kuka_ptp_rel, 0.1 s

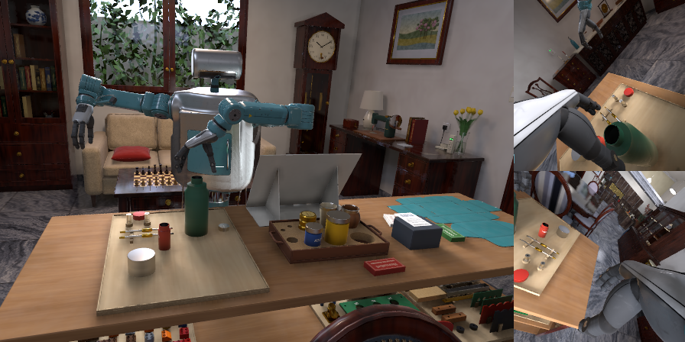R joints 132 81 -108 118 85 -68 28, 468 -360 1093, 0 0 -100, 98 18 0, 67, tips 16 6 124, 24 87 125, 7 88 126. L joints 106 35 -91 89 111 -60 -24, 528 79 1058, 0 0 -100, -27 96 0, 96, tips 15 8 124, 24 -103 125, 6 -102 125. Torso joints 295. Base. Camera 1617 450 1391, -95 -15 -28, -17 98 6

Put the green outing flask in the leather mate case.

R: GRIP(67.1)
L: PTP_REL {A1 -0.53, A2 0.11, A3 -0.16, A4 0.21, A5 -0.38, A6 0.48, A7 -0.08}
L: GRIP(95.3)
